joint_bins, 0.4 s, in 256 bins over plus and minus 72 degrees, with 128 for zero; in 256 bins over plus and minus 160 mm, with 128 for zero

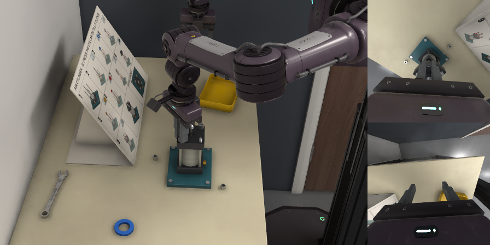R joints 98 61 -124 103 -62 -3 -140, 436 -327 947, 0 0 -100, -100 0 0, 69. L joints 93 42 -108 102 -73 -2 6, 464 184 994, 0 0 -100, 60 -80 0, 12. Torso joints 855. Base. Camera 424 1305 1995, 2 -76 -65, -100 -4 2

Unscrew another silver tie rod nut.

131 128 126 129 128 129 129 161 131 128 126 129 128 130 221 0 124 128 128 128
